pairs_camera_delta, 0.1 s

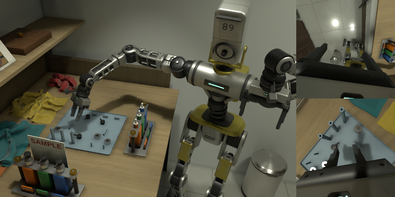R -387 96 1418, -36 90 23, -67 -42 61, 43. L 372 66 892, -4 83 55, -84 -33 44, 110. Base. Camera 977, 4 -83 -55

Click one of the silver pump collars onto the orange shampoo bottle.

R: position x=-56 y=+20 z=+10 rotation rx=+0.2 ry=+15.6 rz=+10.0 grip=+3 | L: position x=+0 y=+0 z=+0 rotation rx=+0.0 ry=+0.0 rz=+0.0 | base forward=+0 left=+0 turn_left=+0.0
